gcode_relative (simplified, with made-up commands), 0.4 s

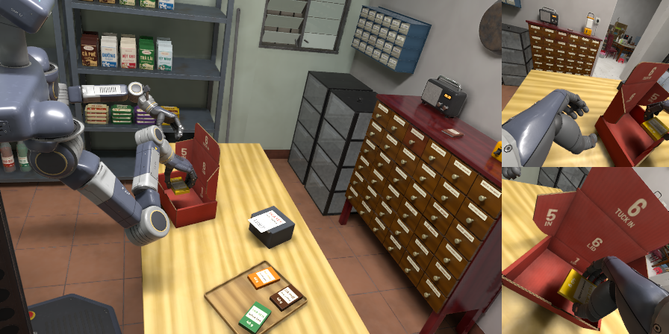R 471 -22 944, 0 -1 -100, 100 0 0, 50, tips 16 13 124, 21 79 126, 4 79 125, -12 78 122, -27 76 109. L 536 235 999, -10 -76 -64, -99 13 0, 45, tips 15 -17 124, 21 -76 125, 4 -77 125, -13 -77 122, -27 -79 109. Base. Camera 23 -1070 1727, 50 70 -51, 85 -50 15

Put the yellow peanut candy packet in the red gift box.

T1 G91 G1 X20.6 Y65.5 Z-14.5 A0.0 B0.0 C0.0 S35.4
T2 G91 G1 X0.0 Y0.4 Z-0.1 A0.0 B0.0 C0.0 S44.9
